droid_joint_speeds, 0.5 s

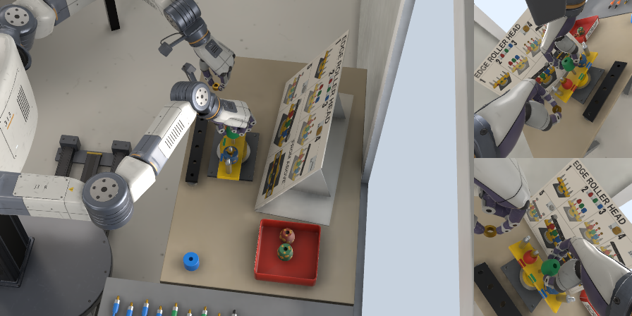R joints 93 4 -92 75 -115 66 -126, 626 119 123, 0 0 -100, 92 39 0, 31, tips 15 22 124, 23 69 125, 6 69 125, -10 42 56, -22 42 51. L joints 70 60 -59 109 72 -71 20, 565 244 137, 0 0 -100, -90 43 0, 6, tips 16 -32 124, 16 -60 126, 6 -45 62, -10 -43 56, -22 -42 51. Torso joints 660. Base. Camera 798 -1005 1768, -8 53 -84, 99 13 -1

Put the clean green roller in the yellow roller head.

[-0.03, 0.00, -0.02, 0.01, -0.03, -0.03, 0.02, 0.82, 0.000, 0.000, 0.000, 0.000, 0.000, 0.000, 0.000, 0.000, 0.000, 0.000, 0.002, 0.000, 0.000, 0.000, 0.000, 0.00, 0.00, 0.00, 0.00, 0.00, 0.00, 0.00, 1.00, 0.000, 0.000, 0.000, 0.000, 0.000, 0.000, 0.000, 0.000, 0.000, 0.000, 0.000, 0.000, 0.000, 0.000, 0.000, 0.000, 0.000, 0.000, 0.000]
